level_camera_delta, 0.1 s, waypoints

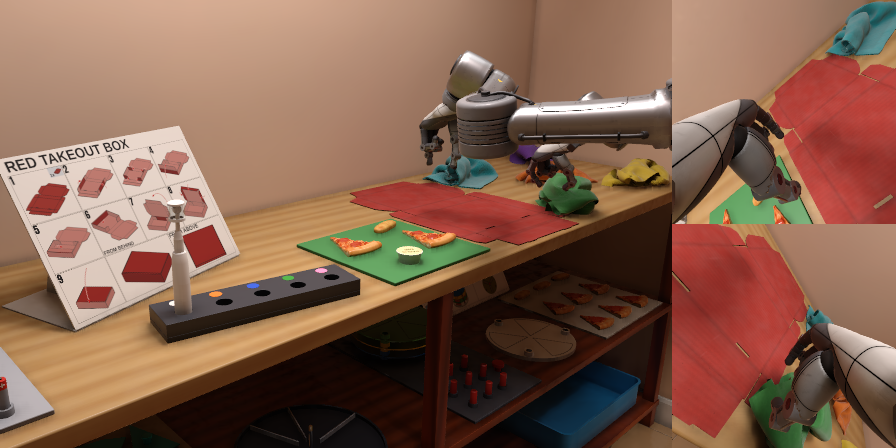R 547 402 1620, 25 95 21, -70 3 71, 34, tips 14 16 125, 16 85 127, 7 47 80, -11 44 71. L 254 322 1547, 5 100 -7, 57 -9 -82, 46, tips 12 -9 133, 16 -95 135, 7 -47 80, -11 -43 71. Base. Camera 1360, 0 30 96, 100 0 0

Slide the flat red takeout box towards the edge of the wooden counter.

R496515497496500505492t501507496i500494497m500500500r500500500 L474498515504495503488t501489499i501510500m500500498r500499498 B500500500
